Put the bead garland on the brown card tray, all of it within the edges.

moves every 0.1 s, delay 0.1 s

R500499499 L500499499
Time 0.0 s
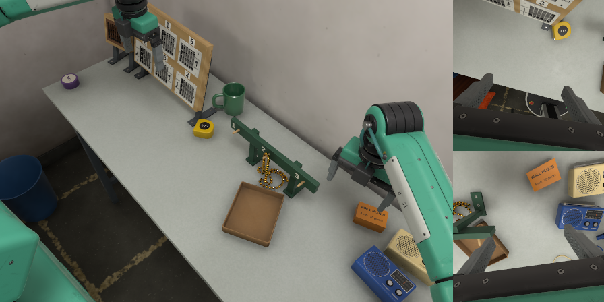C551 R567658348499600500576500435110e573617256 L445633432499600499575500434110e357591404

R494500501502500498500
R485501504504501496500
R473503508507502493500
R462504511511502490460
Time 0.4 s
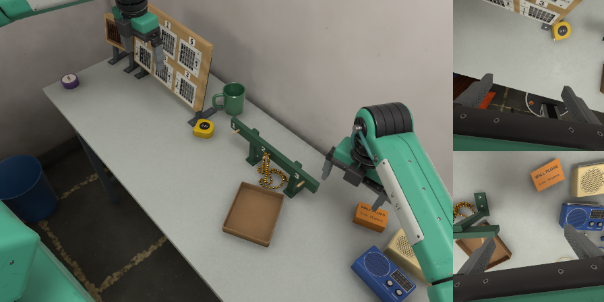C551 R563659349503600504575500434110e573617256 L445633432499600499575500434110e357591404

R455505515513502488460
R453505517514502488471
R452507519514502488500 L499499499
R453509521514503487500
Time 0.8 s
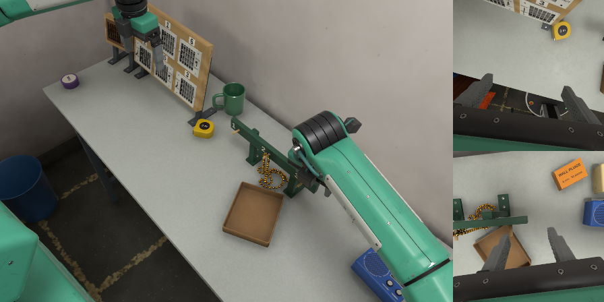C551 R545661356521595521573499432060e573617260 L445633432499600499575500434110e357591404

R455510524514503487500
R456510526514502487500
R458512526513502488500
R461512526513502488500
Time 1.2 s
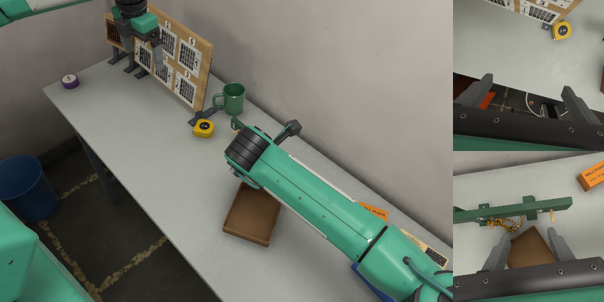C551 R526666367540584538570499429060e567617275 L445633432499600499575500434110e357591404

R468509522511502490500
R476506516509501493500
R486503508505501496500
R495501502502500498500
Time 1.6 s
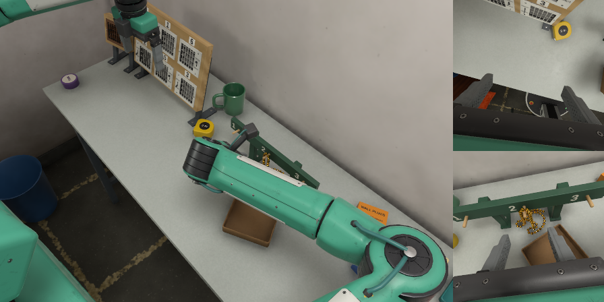C551 R514670376551572548568500427060e558619291 L444633432499600499575500434110e357591404

hold
hold
hold
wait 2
R501498497
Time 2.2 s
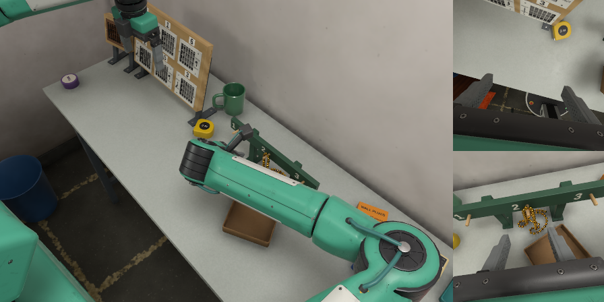C551 R513670376552571548568500427060e557619293 L444633432499600499575500434110e357591404

hold
hold
hold
R504505503500500500485
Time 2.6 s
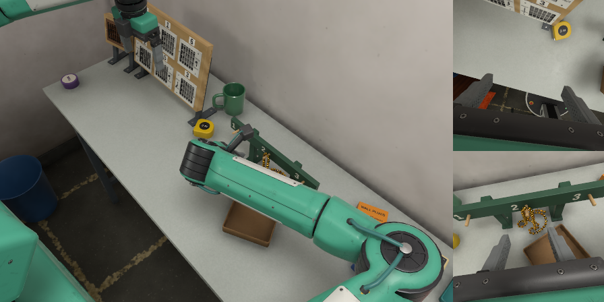C551 R514670376552571548568500427060e557619292 L445633432499600499575500434110e357591404

R509511507
R514516511
R517519513
R518520514
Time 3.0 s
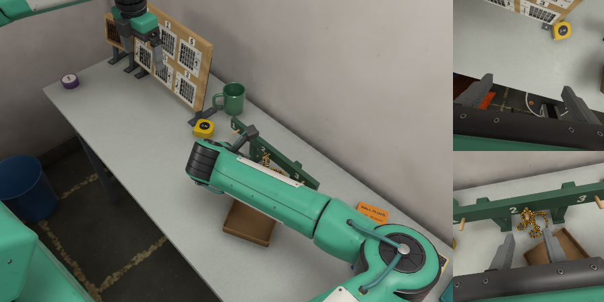C551 R517674379552571548568500427045e557621292 L445633432499600499575500434110e357591404

R518520513
R515516511
R511512508
R505505504
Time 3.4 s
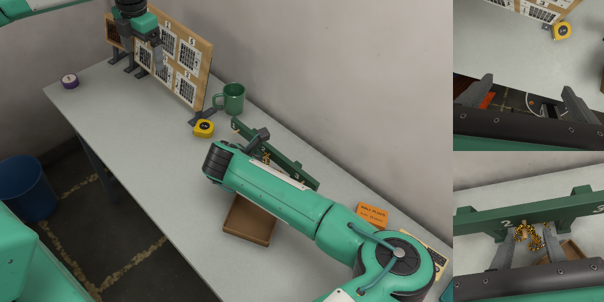C551 R524683385552571548568500426045e558626292 L445633432499600499575500434110e357591404

hold
hold
R500499498500500500460
R500499499500500500460
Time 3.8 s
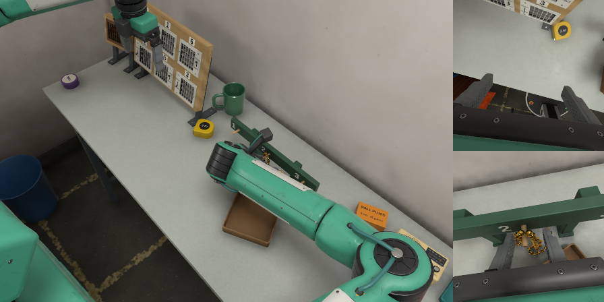C551 R525684386552571548568500427045e558627292 L444633432499600499575500434110e357591404

R500499499500500500464
hold
hold
hold
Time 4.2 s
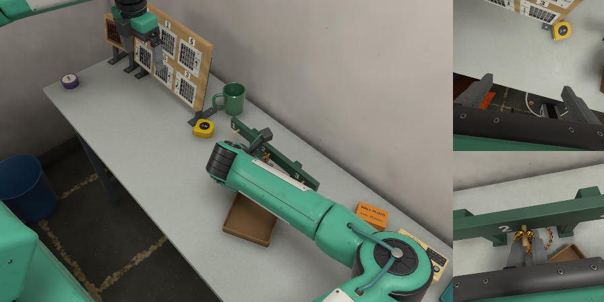C551 R525684386552571548568500427010e558627292 L444633432499600499575500434110e357591404

hold
R495494493
R489489488
R484484484
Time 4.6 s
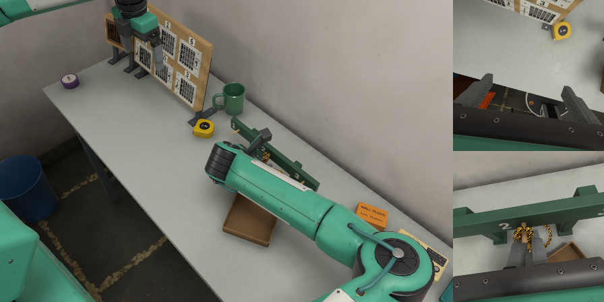C551 R524683385552571548568500427010e558626292 L445633432499600499575500434110e357591404

R483482484
R485478486499501501500
R488473490497501503500
R492463496495501506500
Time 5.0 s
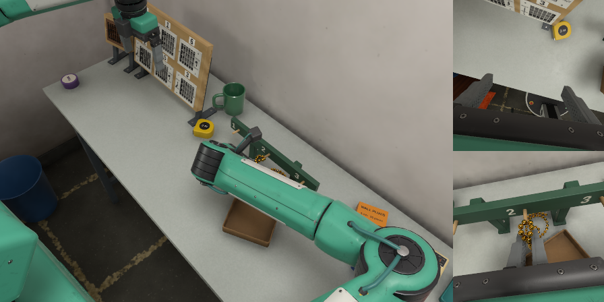C551 R517675379551572547568500427010e558622292 L444633432499600499575500434110e357591404

R495455501492501509500
R497450504491500510500
R497448504490500511500
R498447504490500511500
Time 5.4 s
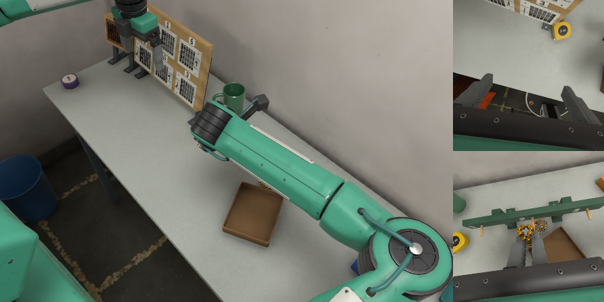C551 R515656380541583538568500427010e557613292 L445633432499600499575500434110e357591404

R497447504490500510500
R497447504491501510500
R497447504491501510500
R498446504490500510500e480471509
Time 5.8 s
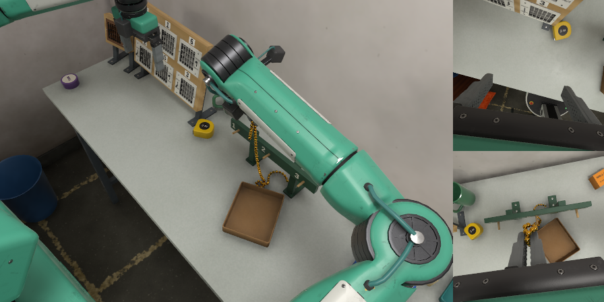C551 R514634382528593526568500426007e552603294 L445633432499600499575500434110e357591404

R497447503490500510500e475459506
R497446503491501510500e471457506
R497446503491501510500e466459507
R497449503491500510500e460460509
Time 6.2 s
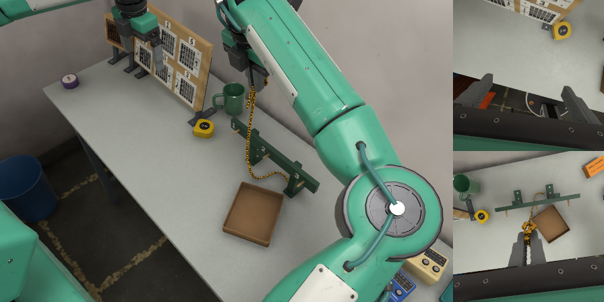C551 R512611385513598512568500426007e542588296 L444633432499600499575500434110e357590404

R497454503492500508500e458466510
R498463502495500506500e465480512
R499474500496500504500e475493512
R500488499498500502500e486500509
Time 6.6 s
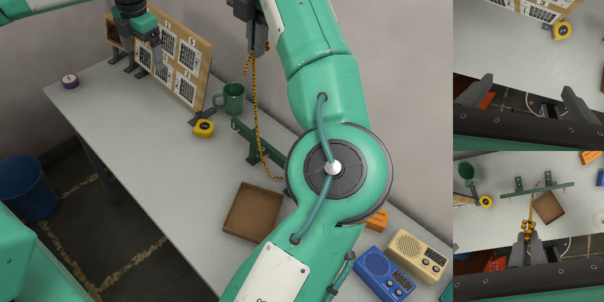C551 R511594386502600502568500427007e527573299 L444633432499600499575500434110e357591404

R500496498e494501505
Re498502503
hold
L500499498
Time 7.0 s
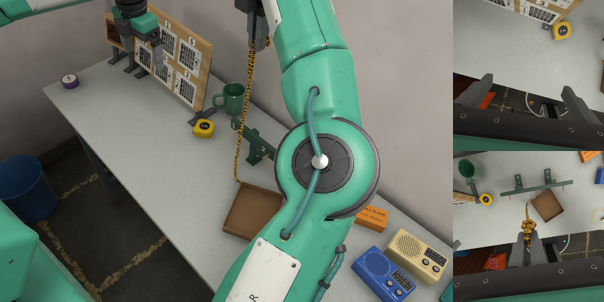C551 R511592386500600500568500427007e524573301 L445633432499600499575500434110e357591404

hold
hold
hold
hold
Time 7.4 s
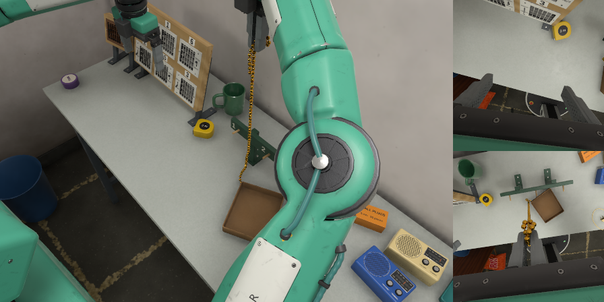C551 R511592387501600500568500427007e524573301 L445633432499600499575500434110e357591404

hold
hold
hold
hold
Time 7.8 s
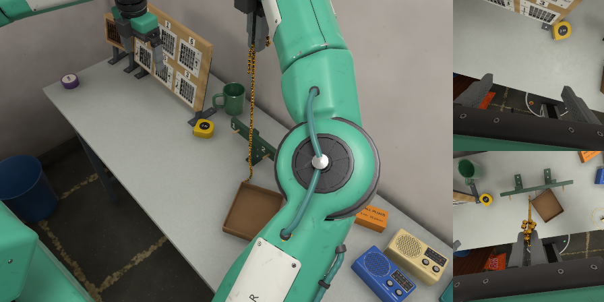C551 R511592387501600500568500427007e524573301 L445633432499600499575500434110e357591404

hold
hold
hold
hold
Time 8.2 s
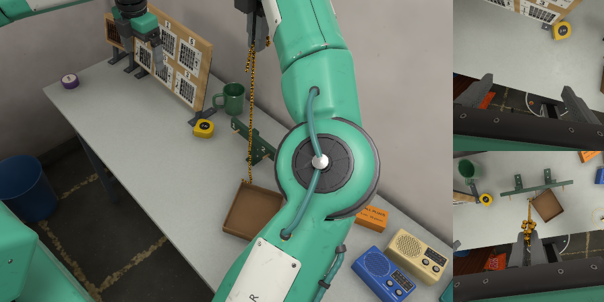C551 R511592387501600500568500427007e524573301 L445633432499600499575500434110e357591404

hold
hold
hold
hold
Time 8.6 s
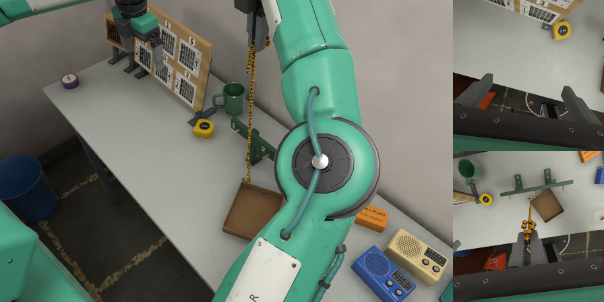C551 R511592387501600500568500427007e524573301 L445633432499600499575500434110e357591404

hold
hold
hold
hold
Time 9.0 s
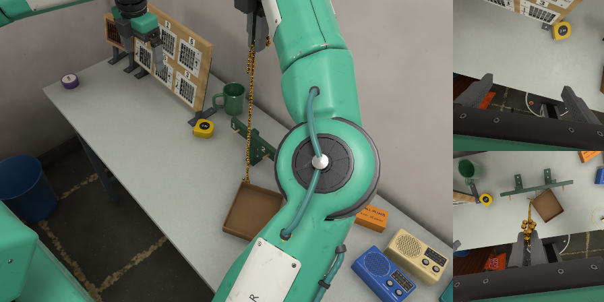C551 R511592386501600500568500427007e524573301 L445633432499600499575500434110e357591404

hold
hold
hold
hold
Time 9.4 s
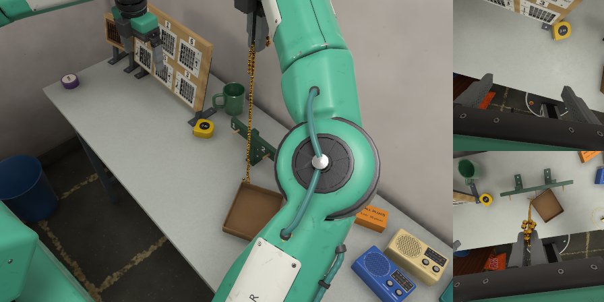C551 R511592386501600500568500427007e524573301 L445633432499600499575500434110e357591404

hold
hold
hold
hold
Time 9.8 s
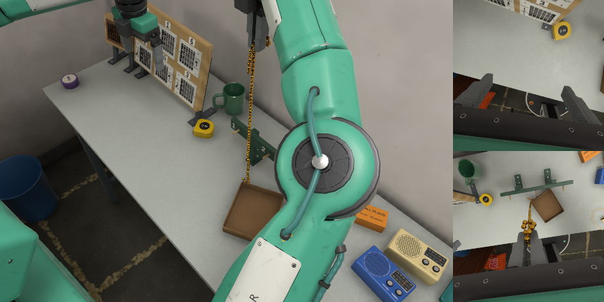C551 R511592386501600500568500427007e524573301 L445633432499600499575500434110e357591404

R501494498
R501488498
R500477498
R499471498e471488509
R499474497499500500500e468487506
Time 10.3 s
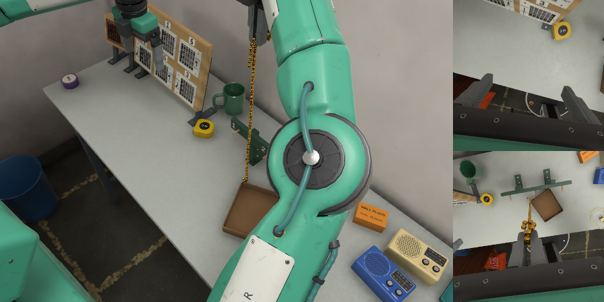C551 R511587387500600500568500427007e521572302 L445633432499600499575500434110e357591404

R500482496e474489504
R501486496e477491504
R501488497e475493504
R500488497e470494506
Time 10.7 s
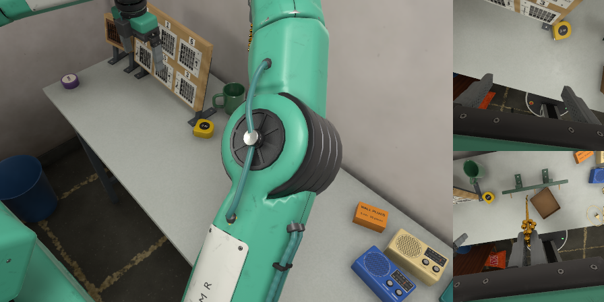C551 R511579386500600499568499427007e510565303 L445633432499600499575500434110e357590404

R500485495e470495505
R500484490e480494501
R502487485501501500500e494490492
R505494481e508486481
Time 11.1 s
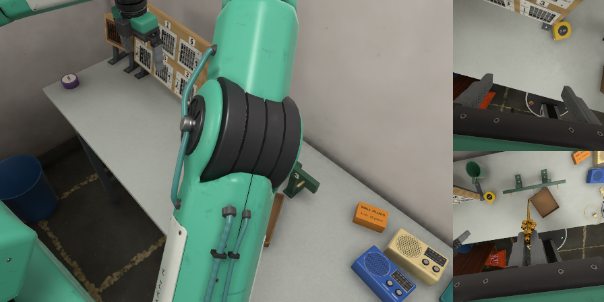C551 R511573385500600500568500427007e500561303 L444633432500600499575500434110e357590404

R506498478e517484476
R505500476e521486474
R505500476e520488475
R504499477
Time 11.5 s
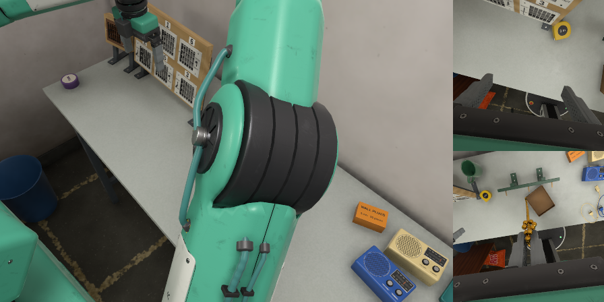C551 R513572377500600500567500426007e505553291 L445633432499600499575500434110e357591404

R504499476
R504499476
R505499476
R505499477
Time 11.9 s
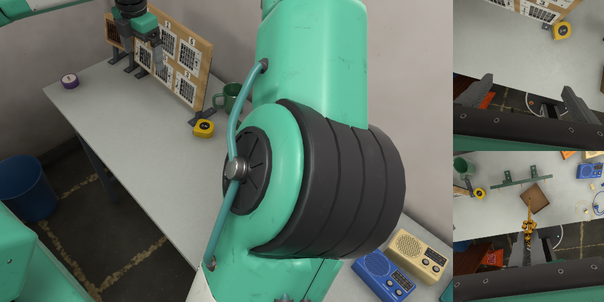C551 R515572368500600500567500426007e511548280 L445633432499600499575500434110e357591404

R504501480
R503506484
R502513489
R502523493
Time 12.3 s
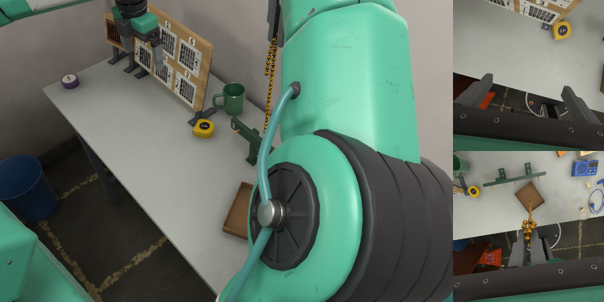C551 R516573360500600501567500426007e515545271 L445633432499600499575500434110e357591404

R501531496e519507495
R501538497e520509497
R500543498500499500500e517508498
R500544498e513507499
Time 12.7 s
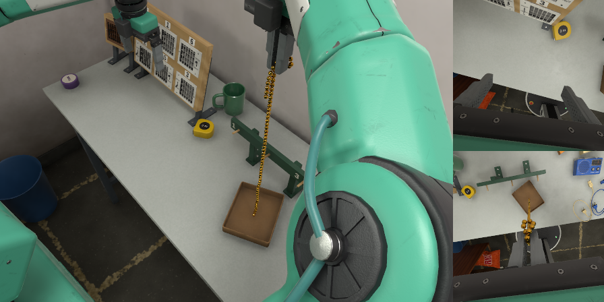C551 R517586359500600500567500426007e522547267 L445633432499600499575500434110e357591404

R499544498e517511501
R500545498e523517504
R500545498
R500545498
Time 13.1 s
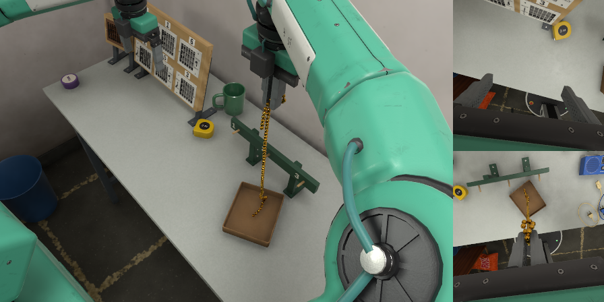C551 R517605359501600500568500427007e529551266 L444633432500600499575500434110e357591404

R499544498e511511507
R499545498e509510508
R499544498e509511509
R499545498e509512510
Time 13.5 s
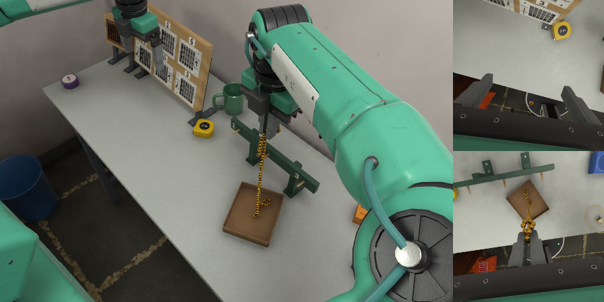C551 R517625359500600500568500426007e534556268 L445633432499600499575500434110e357591404

R499545497e508513511
R499545497e507513512
R499545497e508515514
R498545497e515523514
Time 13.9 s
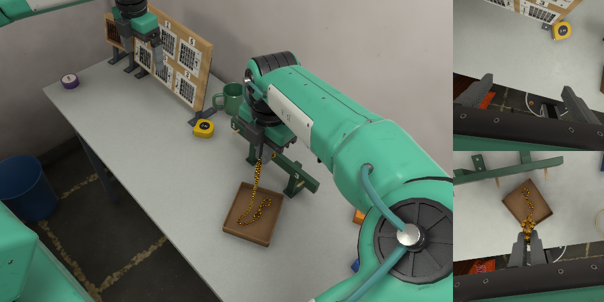C551 R516644358500600500568500426007e537560272 L445633432499600499575500434110e357591404

R498545497e517526514
R498545497e512523515
R498544496e511523516
R497545496e515529515
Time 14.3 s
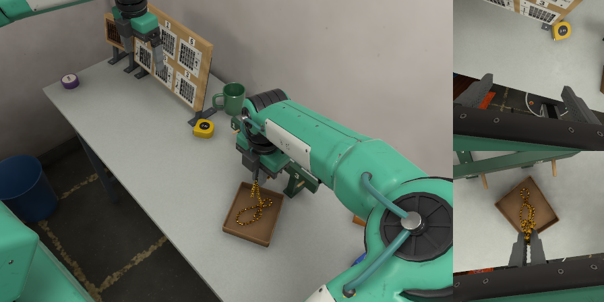C551 R516664358500600500568500426007e543569278 L445633432499600499575500434110e357591404

R497545496e512529515
R497544496e511530515
R497540496e512531512
R497533496
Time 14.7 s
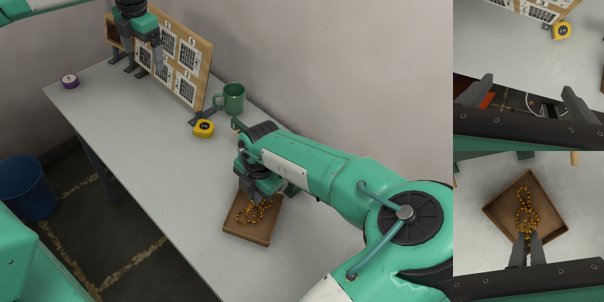C551 R514683357500600500567499426007e548580284 L445633432499600499575500434110e357591404

R498526496
R498516497e505515506
R499509498e506513503
R500504498
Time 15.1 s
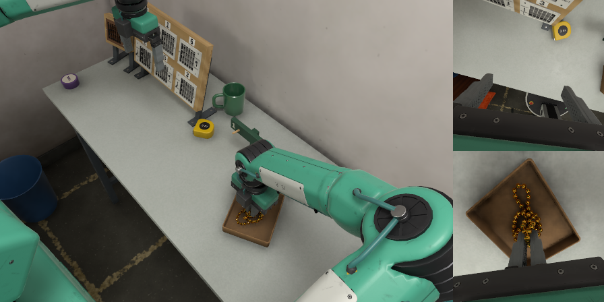C551 R513694356500600500568500426007e550589287 L445633432499600499575500434110e357591404

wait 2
R500499499500500500540
R500499499500500500540
R500499499500500500540
R500499499500500500540
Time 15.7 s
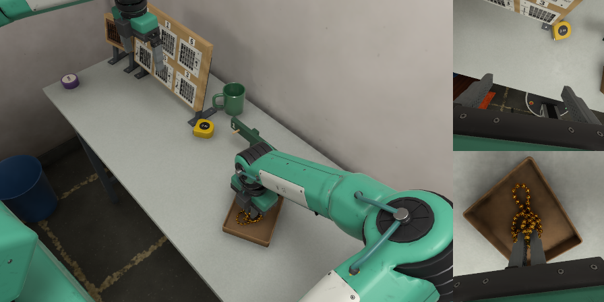C551 R513696356500600500568500426007e551590288 L445633432499600499575500434110e357591404

R500499499500500500540
R500499499500500501532
hold
R500500498501500500500
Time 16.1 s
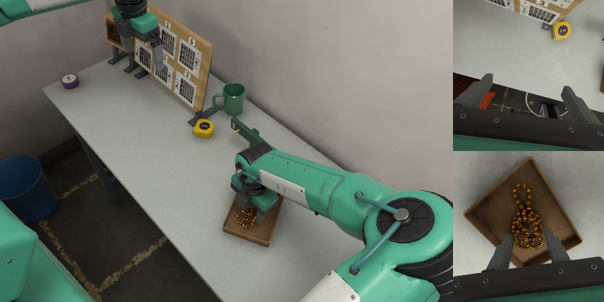C551 R513696356500600500568500426050e551590288 L445633432499600499575500434110e357591404

R500499498
R499493498
R499485497
R498475496
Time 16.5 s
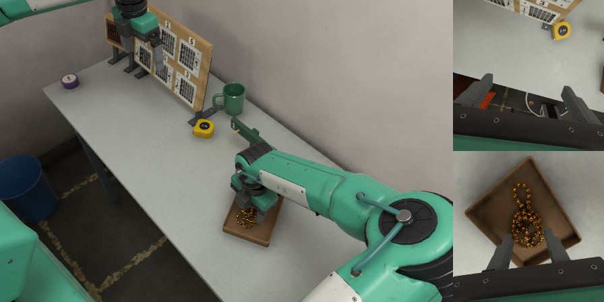C551 R513694355500600500568500426050e551590287 L445633432499600499575500434110e357591404

R497466495
R496459494e497481487
R496456494e496479485
R496457494e496481486
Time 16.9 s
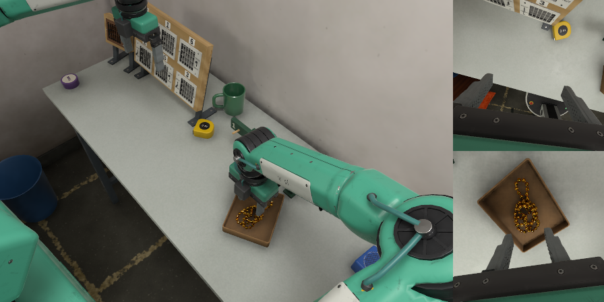C551 R512680354500600501568500426050e551583282 L445633432499600499575500434110e357591404

R496461494e497485487
R497470495e497489491
R498479496
R499488498
